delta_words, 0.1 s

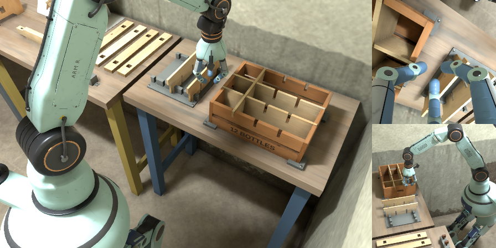R 62 673 773, 1 100 -1, -83 1 56, 25, tips 0 -21 146, 18 10 146, -18 11 147. Base. Camera 822, -2 76 65, 100 3 0

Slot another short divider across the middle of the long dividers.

R left 39 down 2 away 33 ccw 1 tipleft 1 open 1t500499501i500500500m499500500 B500500500
